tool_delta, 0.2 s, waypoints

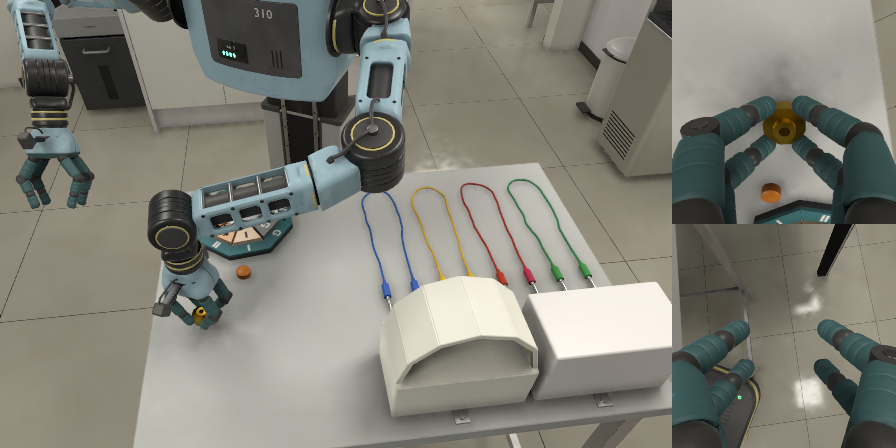R -529 676 735, 0 83 -56, -100 0 2, 52, tips 19 -34 131, 19 34 131, -19 34 131, -19 -34 131. L -237 751 530, 0 100 0, -95 0 31, 11, tips 19 14 131, 19 -14 130, -19 -15 130, -19 15 130. Base. Camera 786, -1 71 70, 100 1 0

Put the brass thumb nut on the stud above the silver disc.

R500500500500500500501t500500500i500501500m500500500r500500500 L500499494500500500489t499495498i500509497m500510497r500493497 B500500500
